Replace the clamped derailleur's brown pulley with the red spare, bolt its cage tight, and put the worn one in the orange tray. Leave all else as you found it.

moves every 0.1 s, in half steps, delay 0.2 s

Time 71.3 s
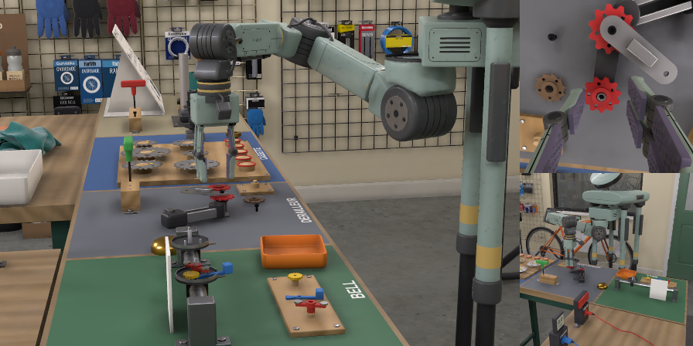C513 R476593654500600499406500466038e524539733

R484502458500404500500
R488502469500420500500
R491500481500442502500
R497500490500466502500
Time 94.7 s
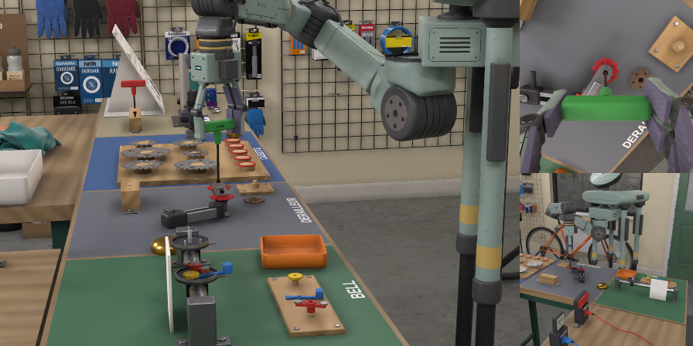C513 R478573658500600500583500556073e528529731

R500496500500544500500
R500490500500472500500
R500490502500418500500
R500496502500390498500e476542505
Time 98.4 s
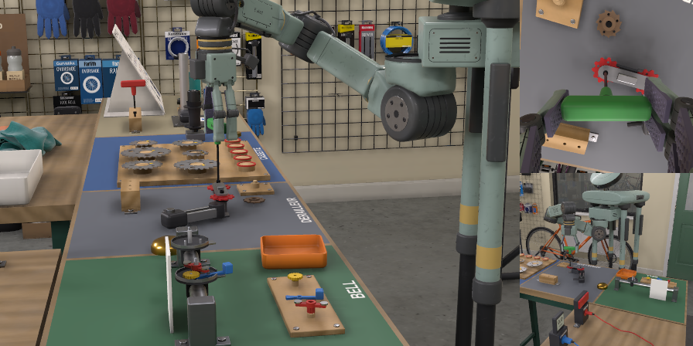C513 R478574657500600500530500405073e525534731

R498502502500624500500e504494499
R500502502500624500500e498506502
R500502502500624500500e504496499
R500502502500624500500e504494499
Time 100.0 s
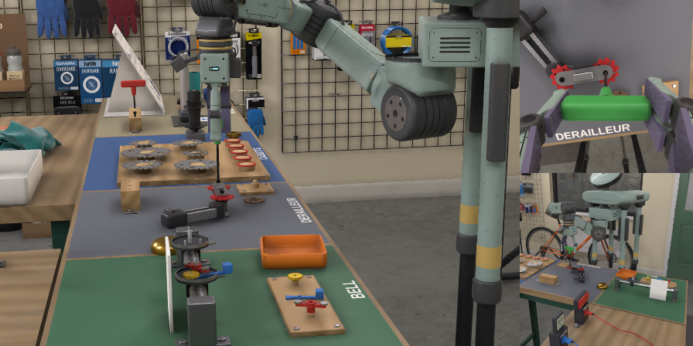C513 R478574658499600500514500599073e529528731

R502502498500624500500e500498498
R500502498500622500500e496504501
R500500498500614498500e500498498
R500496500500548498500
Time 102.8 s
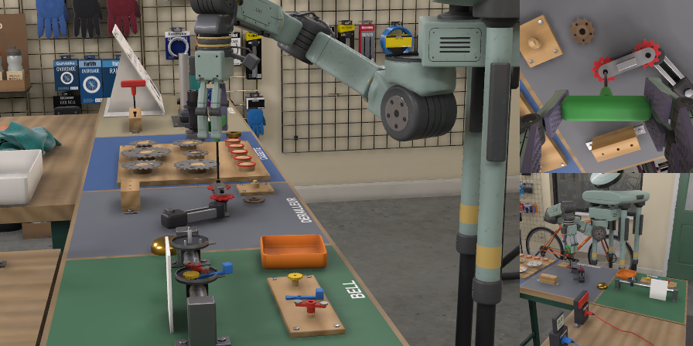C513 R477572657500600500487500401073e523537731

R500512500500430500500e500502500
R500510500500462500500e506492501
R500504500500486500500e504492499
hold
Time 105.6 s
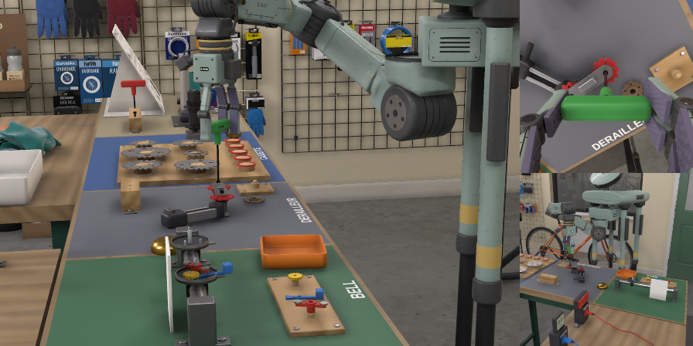C513 R478574658500600500557500582073e529528731

R500500498500612498500
R500496500500550498500e504490497
R502490500500472500500
R500490502500416500500
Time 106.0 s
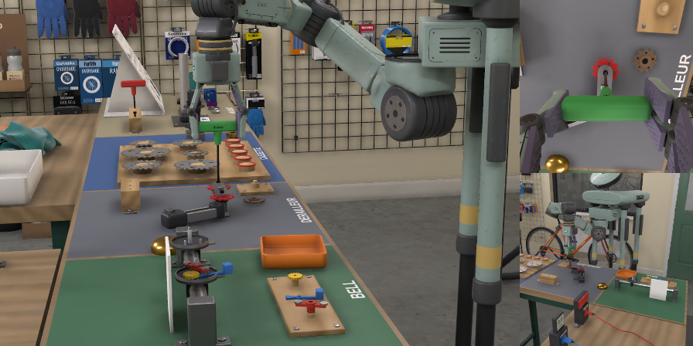C513 R478574658500600500599500510073e530526730

R500494502500390498500e476540505
R500500500500380498500
R498500500500376500500e476540501
R498500500500376500500e488522504
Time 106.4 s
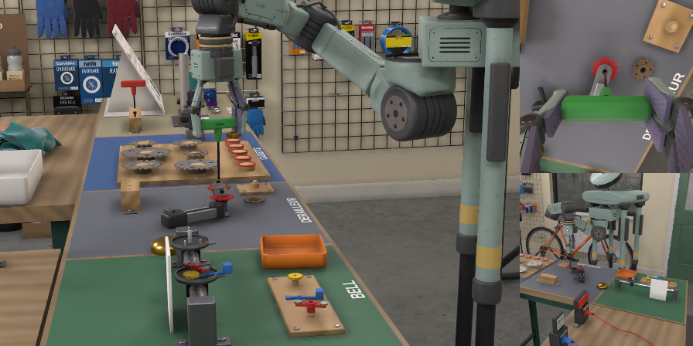C513 R478572658500600500585500553073e527532731

R498500502500378500500e502498502
R500500502500376500500e504494501
R500500502500376500500e502500502
R498500500500376500500e502496500
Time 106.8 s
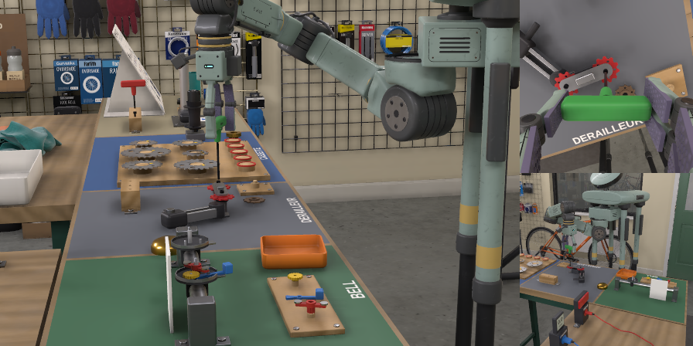C513 R478573658500600500513500599073e524537731

R498500500500376500500e498502500
R498498498500376500500e498504502
R500500498498374500500e502498500
R500500498500376500500e504494499
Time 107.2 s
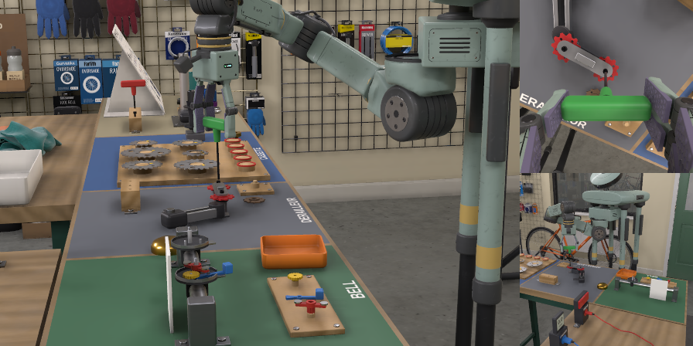C513 R478572658500600501431500573073e524536731

R500500500500376500500e500500500
R498500498500376500500e498500498
R498500498500374500500e498502500
R500500498500374500500e498500498
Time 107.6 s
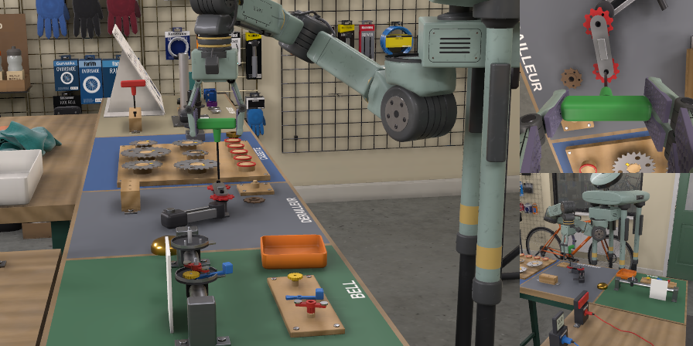C513 R477572658500600500400500492073e524536731

R502500498500376500500e498500498
R502500500500374500500e498502498
R500498500500374500500e500500500
R500500500500376500500e504492499
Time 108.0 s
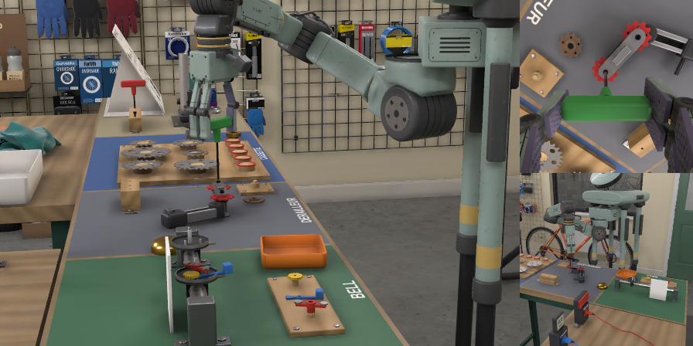C513 R477573657500600500444500417073e523537731

R502500500500380500500e498502498
R502506500500402500500
R500512498500432500500
R500510498500462500500
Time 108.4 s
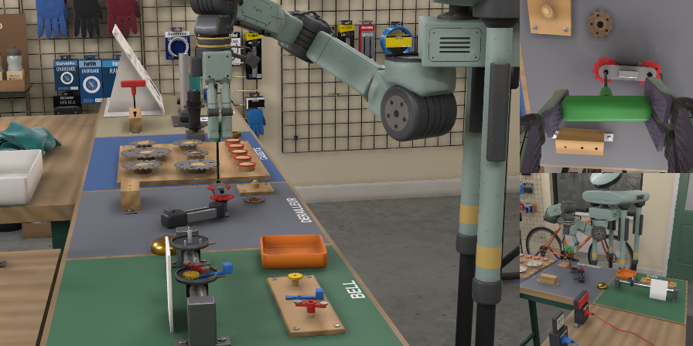C513 R478573657500600500530500405073e523537731

hold
hold
hold
R500502500500550498500e514474502
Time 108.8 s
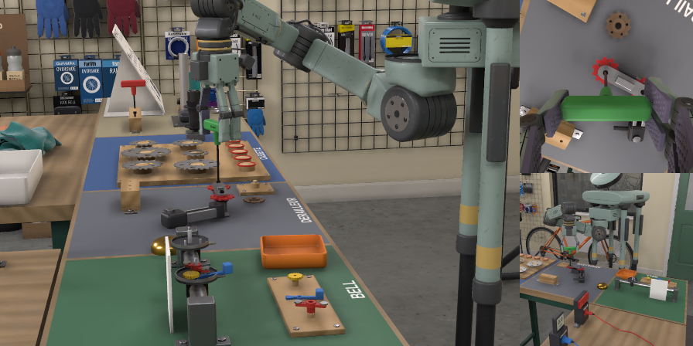C513 R478574657500600500559500419073e521541731

R498502500500600500500
R500502502500624500500
R498502502500624500500
R498502502500624500500e522464495
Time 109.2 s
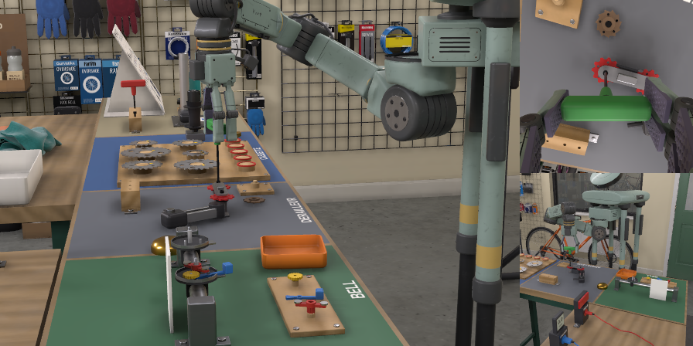C513 R477574657500600500529500404073e523536731

R500502500500624500500e512480496
R500502502500624500500e506492499
R500502502500626500500e500502502
R500502502500624500500e498506502
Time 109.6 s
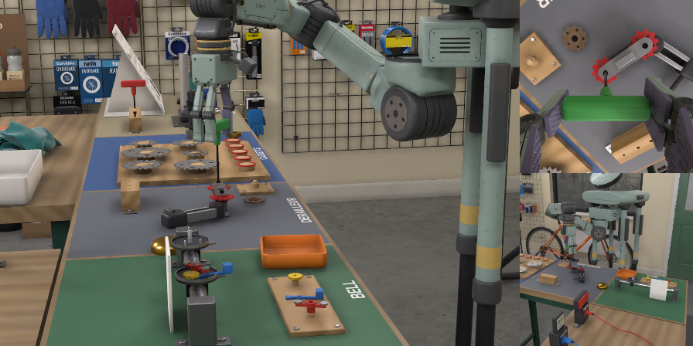C513 R477574657500600500444500417073e528529731

R500502502500624498500e500500500
R500502502500626498500e498502500
R502502502502624500500e496506501
R502502500502624500500e502496500
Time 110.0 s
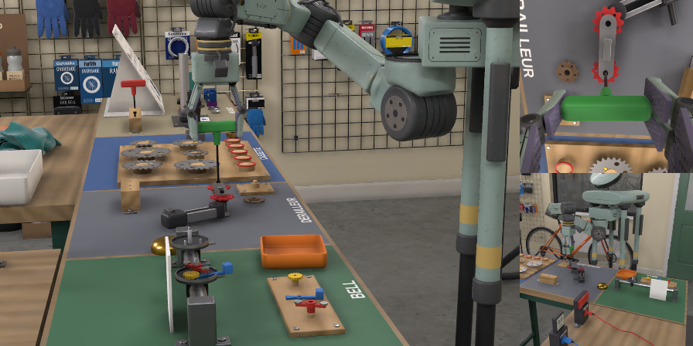C513 R477574658500600500400500493073e528529731

R502502502500622500500e502496498
R502502502500624498500e502498500
R502502500500626498500e502496500
R502502500500622498500e498500498
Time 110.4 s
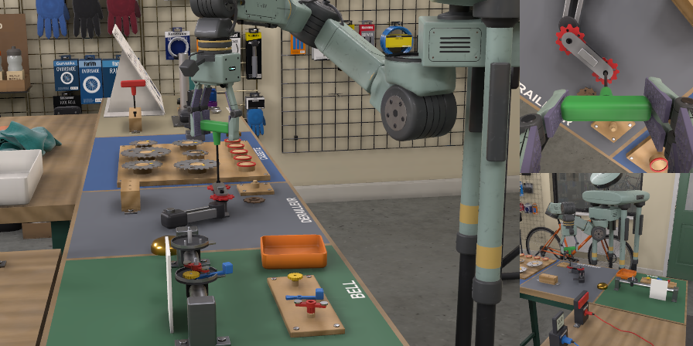C513 R478574658499600500431500572073e529528731

R502502500502624500500e496504501
R502502498500626500500e498500498
R502502498500626498500e500498498
R502502498500624498500e496504499
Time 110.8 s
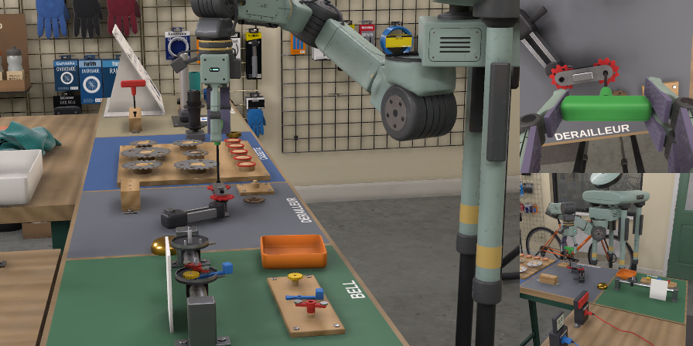C513 R478574658499600500513500599073e529528731

R502502498500622498500e498502498
R500502498500624500500e500498498
R500500498500612500500
R500496500500548498500
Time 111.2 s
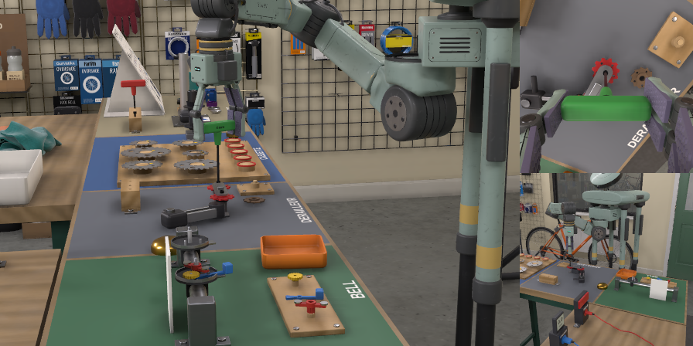C513 R478574658500600500586500551073e529528731

R500490500500474500500e490516503
R502490502500418500500
R500494502500388500500e473544506
R498500502500378498500
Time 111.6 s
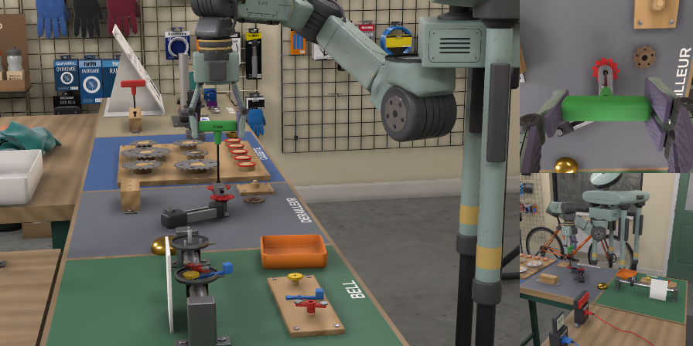C513 R478573658500600500599500517073e529527730

R498500500500378500500e478538503
R500500500500374500500e488522502
R500500500500376500500e502496500
R500500500500374500500e504492499
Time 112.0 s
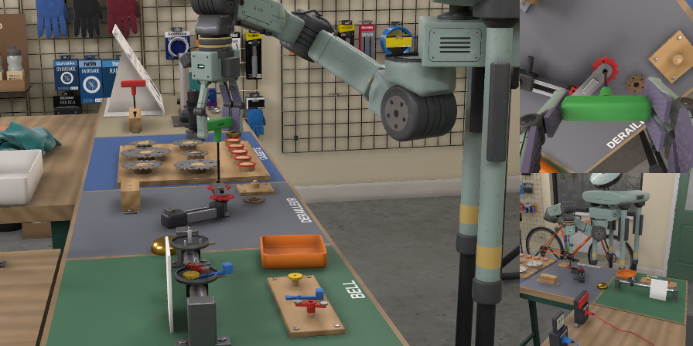C513 R478573658500600500553500585073e524536732

R498500502500376500500e500502500
R498500500500378500500e498502500
R498500500500374500500e498502500
R498498500500376500500e498500498
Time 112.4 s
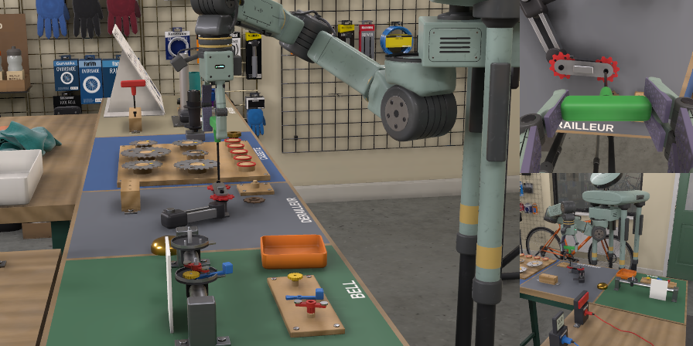C513 R478573658500600500468500595073e524536732

R498500500500376500500e500502500
R498500498500374500500e498502498
R500500498500374500500e500496498
R500500498500376500500e502492498
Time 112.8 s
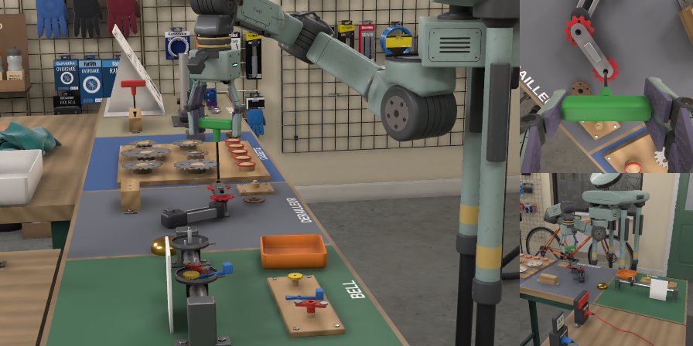C513 R477573658500600500406500534073e524537731

R500500500500378500500e496504499
R500500498500374500500e498504500
R500500498500376500500e502496500
R502500498500376500500e498500498
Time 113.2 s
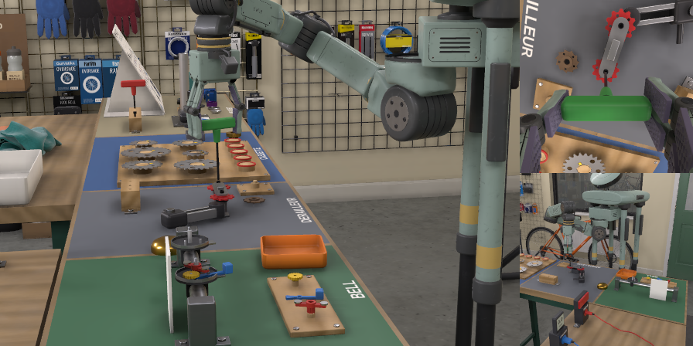C513 R477573658500600500415500447073e523537731

R502498500500376500500e500500500
R502500500500374500500e500498498
R502500500500380500500e500500500
R502506500500402500500
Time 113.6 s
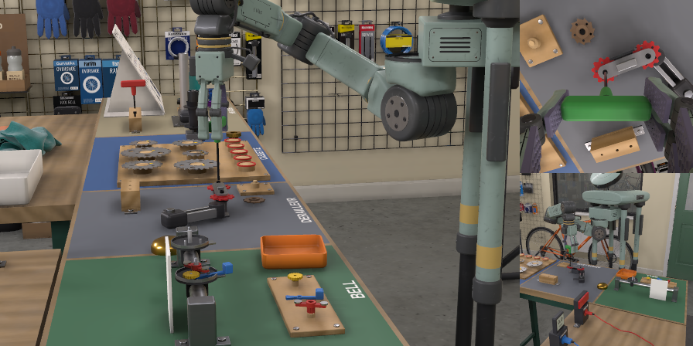C513 R477573657500600500488500401073e523537731

R500512500500428500500
R500510500500462500500
hold
hold
